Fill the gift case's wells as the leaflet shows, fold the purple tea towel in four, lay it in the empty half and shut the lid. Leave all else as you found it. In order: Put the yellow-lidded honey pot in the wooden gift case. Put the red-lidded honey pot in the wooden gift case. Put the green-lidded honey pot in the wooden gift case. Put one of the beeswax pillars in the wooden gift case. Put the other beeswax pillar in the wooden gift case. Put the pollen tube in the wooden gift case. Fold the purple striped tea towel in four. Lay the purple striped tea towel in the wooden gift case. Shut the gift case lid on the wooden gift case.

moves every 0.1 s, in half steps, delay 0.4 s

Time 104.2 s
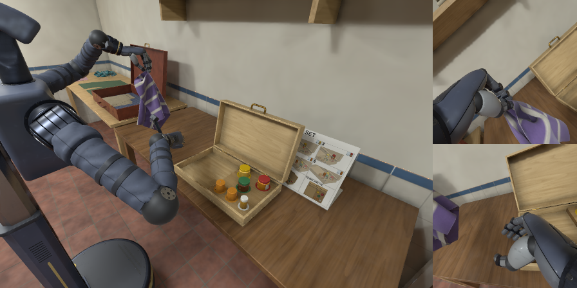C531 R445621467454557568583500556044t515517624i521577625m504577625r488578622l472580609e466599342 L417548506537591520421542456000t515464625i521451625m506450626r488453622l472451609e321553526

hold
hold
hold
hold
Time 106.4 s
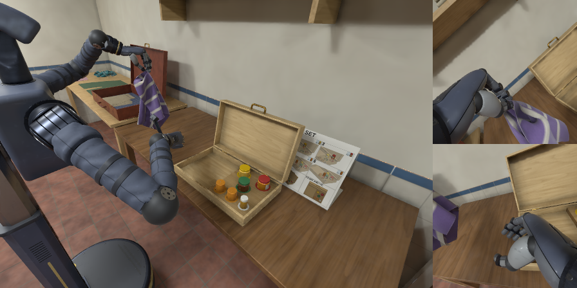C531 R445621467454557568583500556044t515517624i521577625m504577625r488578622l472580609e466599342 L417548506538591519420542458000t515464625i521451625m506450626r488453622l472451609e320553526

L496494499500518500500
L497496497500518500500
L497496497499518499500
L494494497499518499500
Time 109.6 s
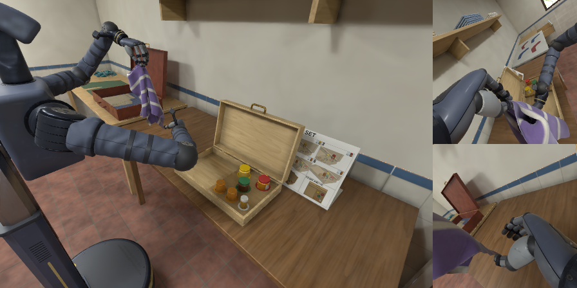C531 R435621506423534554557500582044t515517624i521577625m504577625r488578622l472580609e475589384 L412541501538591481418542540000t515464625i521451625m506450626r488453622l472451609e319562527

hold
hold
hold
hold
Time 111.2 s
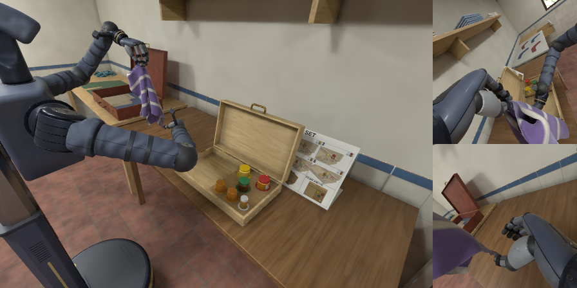C531 R436621506423534554558500582044t515517624i521577625m504577625r488578622l472580609e475590384 L413541501538591481418542540000t515464625i521451625m506450626r488453622l472451609e319562527

R471512516t500502500i500499500m500499500
R480510514t501510498i500494499m500496499
R490506507t499494502i500501501m500499501
hold
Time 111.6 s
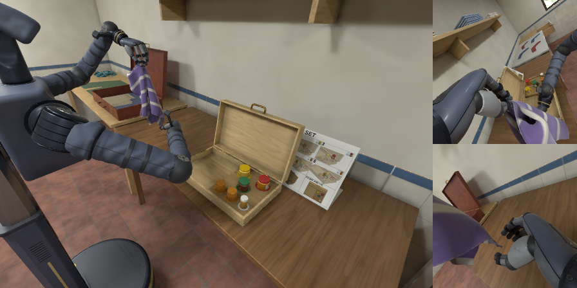C531 R429623506423534554558500582039t515521624i521574625m504575625r488573622l472576609e470600382 L413541501538591481418542540000t515464625i521451625m506450626r488453622l472451609e319562527

hold
Rt500503500i500496500m500496500r500495500l500496500
Rt500506500i500494500m500495500r500494500l500495500
Rm500495500r500494500l500495500
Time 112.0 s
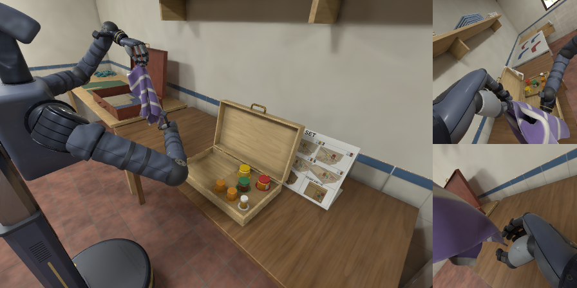C531 R426625509423534554558500582031t515526624i521571625m504572625r488573622l472575609e467606385 L413541501538591481418542540000t515464625i521451625m506450626r488453622l472451609e319562527

Rt500505500i500494500m500495500r500494500l500495500
Rt500505500i500494500m500495500r500494500l500495500
Rt500505500i500494500m500495500r500494500l500495500
Rt500505500i500494500m500495500r500494500l501495500
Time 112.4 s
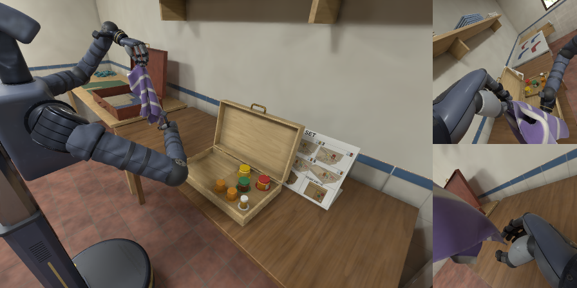C531 R426625508423534554558500582027t515527625i521567626m504569625r488568622l472571609e466606385 L413541501538591481418542540000t515464625i521451625m506450626r488453622l472451609e319562527

Rt500505500i501494500m500495500r500494500l501495500
Rt500505500i501494500m500495500r500494500l500495500
Rt500505500i500494500m500495500r500494500l500495500
Rt500505500i500494500m500495500r500494499l500495500
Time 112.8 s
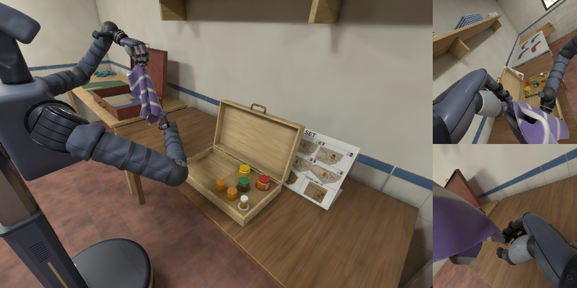C531 R426625508423534554558500582015t515532625i520561626m504563625r488561622l472565609e466606385 L413541501538591481418542540000t515464625i521451625m506450626r488453622l472451609e319562527

Rt500505500i500493499m500495500r500494499l500495500
Rt500507500i500493498m500494500r500495500l500495500
Rt500508499m500494500l500495500
Rt500504499i499496499m500494500l500495500
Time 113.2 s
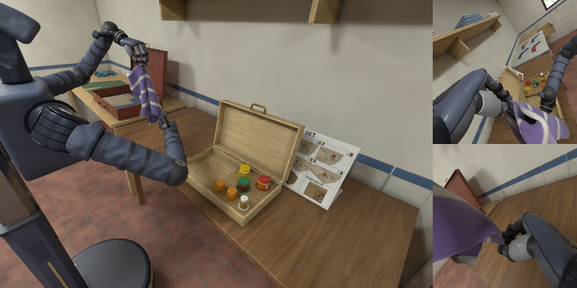C531 R426625508423534554558500582002t515538625i521554626m504556626r488553622l472558609e466606385 L413541501538591481418542540000t515464625i521451625m506450626r488453622l472451609e319562527

Rt501513496i499493497m500497498
Rt503526490i498486494m501495496
Rt505537483i497480491m501492494
Rt505539481i496479490
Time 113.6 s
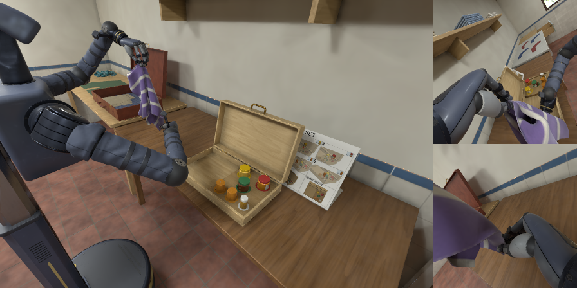C531 R426625508423534554558500582000t514538626i522551626m504551626r488548622l472552609e466606385 L413541501538591481418542540000t515464625i521451625m506450626r488453622l472451609e319562527

Rt506537482
hold
hold
hold
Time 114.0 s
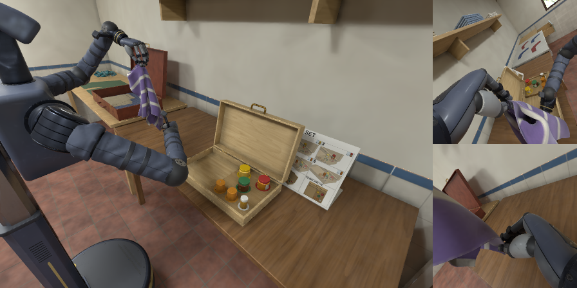C531 R426625508423534554558500582000t513541625i523551626m504550625r488547622l472550609e466606385 L413541501538591481418542540000t515464625i521451625m506450626r488453622l472451609e319562527

hold
hold
hold
Rt507534483
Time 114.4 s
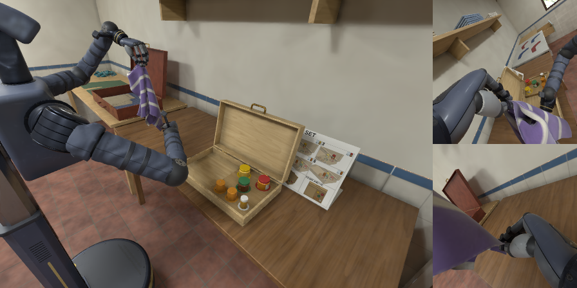C531 R426625508423534554558500582000t512542625i523550626m504551625r488547622l472550609e467606385 L413541501538591481418542540000t515464625i521451625m506450626r488453622l472451609e319562527

hold
hold
Rm501489495
hold
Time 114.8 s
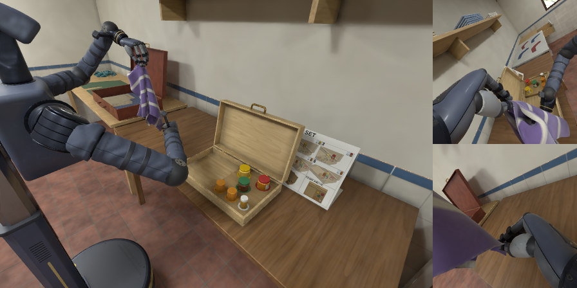C531 R426625508423534554558500582000t512543625i522549625m504552625r488547622l472550609e467606385 L413541501538591481418542540000t515464625i521451625m506450626r488453622l472451609e319562527

hold
hold
hold
hold
R503490494498502493500
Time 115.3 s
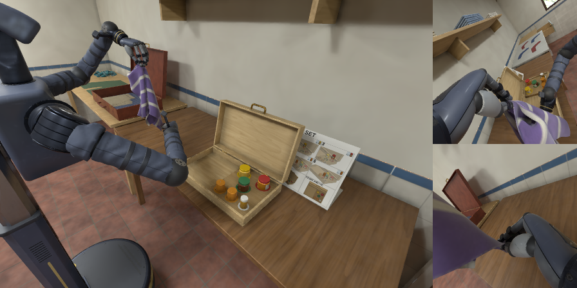C531 R426625508423534554558500582000t512545624i522549625m503552626r488547622l472550609e467606384 L413541501538591481418542540000t515464625i521451625m506450626r488453622l472451609e319562527

R507480487498502484500
R512470481500502477500
R518462479500504472500
R519458474498504467500
